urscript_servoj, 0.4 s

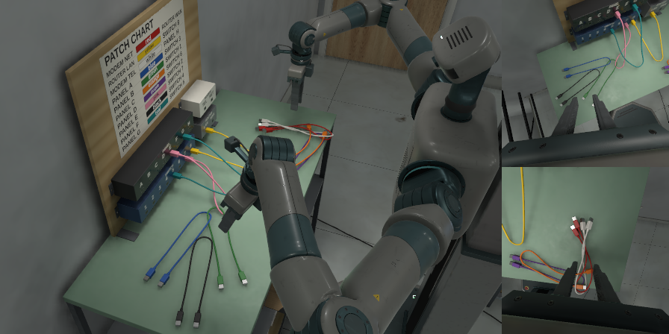R joints 109 65 -108 118 -84 85 -128, 508 -373 119, -1 0 -100, -1 -100 0, 39. L joints 132 72 -108 135 -81 82 -134, 474 334 262, 36 -10 -93, -27 -96 0, 36. Torso joints 632. Base. Camera 210 977 1054, 24 -70 -67, -94 -34 2
servoj([1.8972, 1.1355, -1.8937, 2.0588, -1.4609, 1.4894, -2.2392]) # right
rq_move(178) # right
servoj([2.3027, 1.2652, -1.8789, 2.3504, -1.4210, 1.4353, -2.3339]) # left
rq_move(183) # left
set_torso([0.632])
set_base([0.000, 0.000, 0.0000])

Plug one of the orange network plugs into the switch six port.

servoj([1.8592, 1.1290, -1.8803, 2.0744, -1.5725, 1.3866, -2.3347]) # right
set_base([0.000, 0.000, 0.0001])
